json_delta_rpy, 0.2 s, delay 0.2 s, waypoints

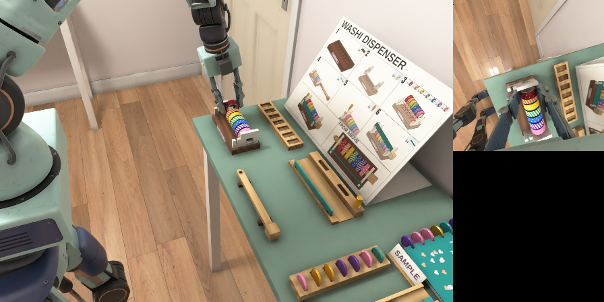R 518 312 66, 20 1 -98, 98 -1 20, 40. Base. Camera 212 -503 672, 25 70 -67, 94 -34 0

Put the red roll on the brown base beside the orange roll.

{"arm": {"position": {"x": 0.5, "y": 1.9, "z": -7.9}, "rotation": {"roll": 0.0, "pitch": -0.1, "yaw": 0.0}, "grip": 0.27}, "base": {"forward": 0.3, "left": 0.4, "turn_left": 0.0}}
